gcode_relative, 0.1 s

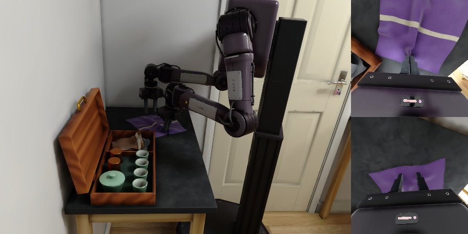R 479 -74 42, 0 0 -100, -74 -68 0, 36. L 340 63 29, 21 -12 -97, -50 -87 0, 3. Base. Camera -9 1132 600, 25 -87 -41, -95 -30 6

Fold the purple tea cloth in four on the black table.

T1 G91 G1 X1.6 Y2.2 Z-0.3 A0.0 B-0.2 C-0.4 S35.8
T2 G91 G1 X0.0 Y0.0 Z0.0 A0.0 B0.0 C0.0 S3.8
